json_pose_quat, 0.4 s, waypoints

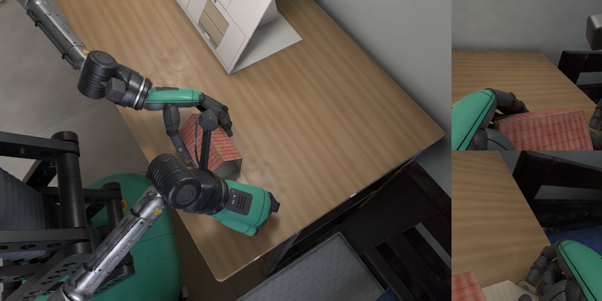R 435 -126 5, 5 18 -98, 86 -51 -5, 5, tips 18 33 106, 18 63 108, 6 43 74, -10 40 66, -21 39 59. L 392 -2 45, 24 -69 -68, -96 -25 -9, 71, tips 15 -4 125, 21 -91 125, 4 -90 125, -12 -85 122, -27 -90 109. Base. Camera 361 -306 659, 9 41 -91, 96 -28 -3
{"right": {"position": [0.435, -0.126, 0.005], "rotation": [0.066, -0.865, -0.493, -0.065], "gripper": 0.005, "thumb": [0.018, 0.033, 0.106], "index": [0.018, 0.063, 0.108], "middle": [0.006, 0.043, 0.074], "ring": [-0.010, 0.040, 0.066], "little": [-0.021, 0.039, 0.059]}, "left": {"position": [0.392, -0.002, 0.045], "rotation": [0.210, 0.714, -0.575, 0.338], "gripper": 0.071, "thumb": [0.015, -0.004, 0.125], "index": [0.021, -0.091, 0.125], "middle": [0.004, -0.090, 0.125], "ring": [-0.012, -0.085, 0.122], "little": [-0.027, -0.090, 0.109]}, "base": [0.000, 0.000, 0.000]}

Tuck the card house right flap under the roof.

{"right": {"position": [0.427, -0.121, 0.007], "rotation": [0.092, -0.866, -0.490, -0.048], "index": [0.018, 0.060, 0.108]}, "left": {"position": [0.391, -0.001, 0.040], "rotation": [0.211, 0.716, -0.574, 0.336], "gripper": 0.057, "thumb": [0.012, -0.015, 0.125], "index": [0.021, -0.082, 0.125], "middle": [0.005, -0.088, 0.125], "ring": [-0.012, -0.084, 0.122], "little": [-0.028, -0.090, 0.109]}}
